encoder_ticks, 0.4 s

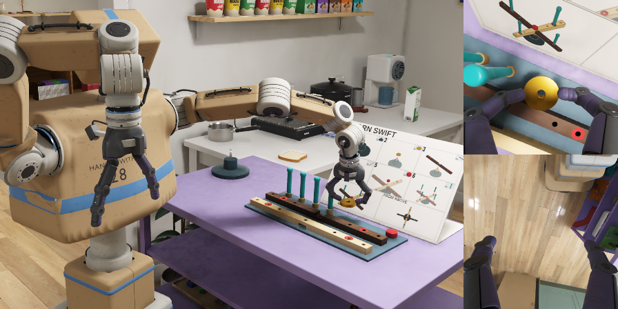R joints 158 21 -137 91 -80 59 48, 374 -288 326, 0 0 -100, 0 100 0, 126, tips 0 -74 146, 0 74 147. L joints 109 10 127 58 45 41 19, 471 564 67, -5 27 -96, 98 19 0, 42, tips 0 30 131, 0 -28 131. Torso joints 433. Base. Camera 1021 -933 705, -52 80 -30, 83 55 1
3850,2285,487,3078,1133,2714,2595,126,0,-74,146,0,74,147,3286,2157,3498,2703,2554,2519,2267,42,0,30,131,0,-28,131,433,0,0,2048

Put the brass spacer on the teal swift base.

3850,2285,488,3079,1133,2714,2596,126,0,-74,146,0,74,147,3409,2150,3515,2762,2548,2644,2400,27,0,14,123,0,-5,118,433,0,0,2048
